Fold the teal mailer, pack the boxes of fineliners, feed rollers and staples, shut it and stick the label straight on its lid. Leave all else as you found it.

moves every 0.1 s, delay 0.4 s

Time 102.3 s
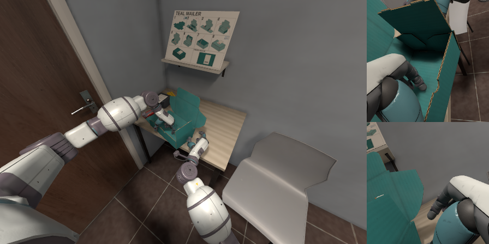C544 R521644373481538591589468532033t521522653i521595655m509554593e563654218 L472650387478597502403478505063t521500653i522387655m509446593e381595312 E518544

R501503513494482502500e542485515 Li501497500
R499502512496481499500t502501500e550479519 Li501496499
R499503512497480498500t503501500e554474523 Lt501500500i500495499
R498503512497480498500e554469526 L495525500i500494499
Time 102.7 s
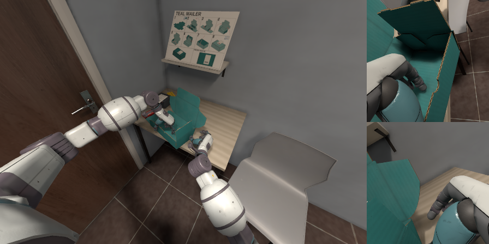C544 R525646377460545580586489549034t521520653i521595655m509554593e575651223 L472649387477597502403477505065t520502653i521387656m509446593e382595313 E518544

R498503511496480498500 Li500494499
R497502510496480498500 Li500493498
R496502508497482498500 Li500493498
R494502502498488498500 Li500493498
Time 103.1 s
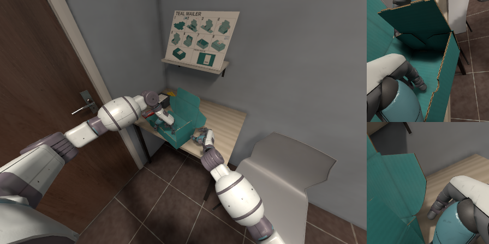C544 R524647380441549564571493570033t521521653i521595655m509554593e594644230 L472650387477597502403477506065t520502653i522386656m509446593e382595313 E518544

R491501497t501499501 Li500493499
R489501493500498500500 Li500492499
R488500493501499500500
R489501494501500499500 Li500492499
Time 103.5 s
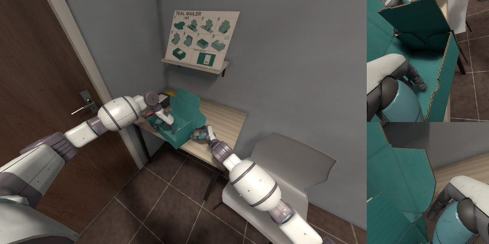C544 R522647382427554543547494588033t522522653i521595655m509554593e615627242 L471650387476597502403476506066t521502653i522385654m509446593e382594313 E518544

R490501495 Lt500501500i500491499
R493503498
R496503501500500500500t500500499i500498499
Li500490499
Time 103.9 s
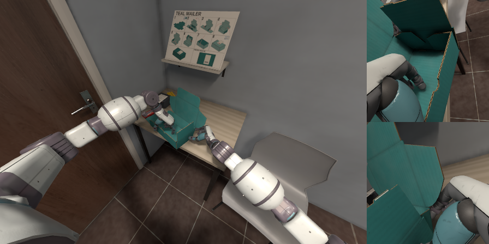C544 R518645378427554541545493589034t522521654i521596655m509554593e614629241 L471650387476597502403476506066t521502653i522384654m509446593e382594313 E518544

Ri501497499
Ri500499500 Lt501499500
Rt500504500i501495500m500500499 Li500490498
R497503504t500510499i501490499m500500496 Li500489498
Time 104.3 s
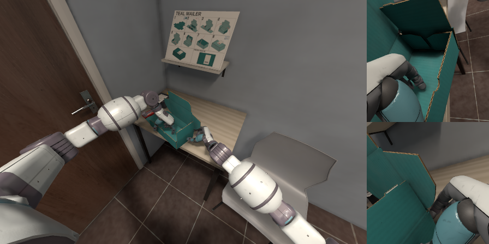C544 R516645377427554542545492589034t522521654i521596655m509554593e613630240 L471650387476597502403476506067t521503653i522384654m509446593e382594313 E518544

R496504505t501516498i502485498 L498524500t500499500
R495504507t502513498i502487498m500500496
R495503507t502508499i501491499m500500496
Rt502504500i501495500m500500496 Lt499500500i499488497
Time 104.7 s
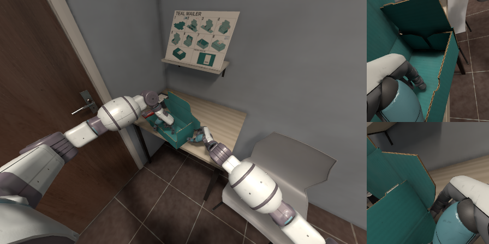C544 R516645377427554542545492589033t521521653i521596654m509554592e613630240 L471649387477597502403476506067t522502653i522384655m509446593e382594313 E518544

R496503505t502502500i500497500m500500496
Rt502501500i500499500m500500496
Rt502500500m500500498 Lt499500500i500487496
R495504504i500500501m500500501
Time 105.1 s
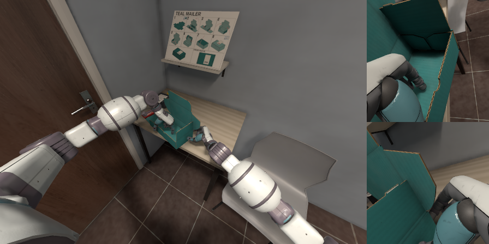C544 R515645377427554541545492589026t520527652i522591654m509555587e612630241 L471649387476597502403476506066t522501653i522384656m509446593e381594313 E518544

Rt503499501m500500503 Li500487496
Ri500501500m500500504 Lt499500500i499487496
Rt503498501m500500504
R496504505 Li499487497
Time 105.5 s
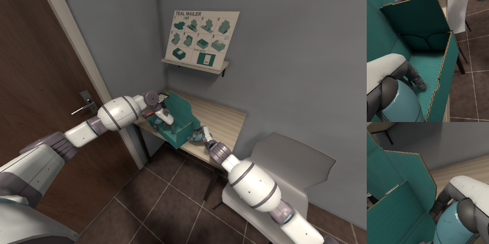C544 R515645377427555541544492589027t519526652i522592654m509555583e612630241 L471649387476597502403476506067t522502653i521383655m509446593e382594313 E518544

R497504506t503497500i500501500m500500503
R497504505500503500500t503494500i500503500m500500504
R497504502502509501500t503494500i500504500m500500504
R497504498504516501500t504494501 Li499487498
